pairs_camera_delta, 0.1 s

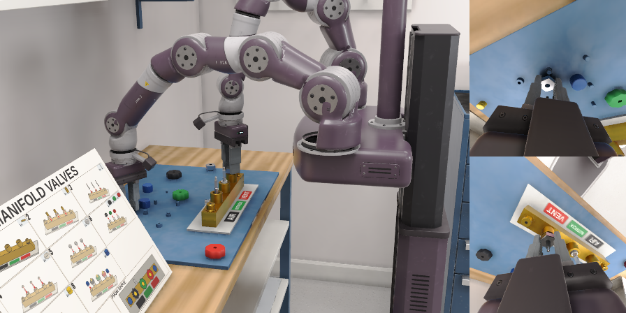R -9 29 1562, 1 95 30, 52 25 -82, 27. L -272 128 1477, 2 95 30, 73 -22 65, 27. Base. Camera 590, -2 -95 -30

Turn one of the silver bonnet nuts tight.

R: position x=+1 y=+0 z=+0 rotation rx=-0.1 ry=-5.6 rz=-1.8 grip=-6 | L: position x=+0 y=+0 z=+0 rotation rx=+0.1 ry=+0.0 rz=+0.1 grip=-4 | base forward=+0 left=+0 turn_left=+0.0
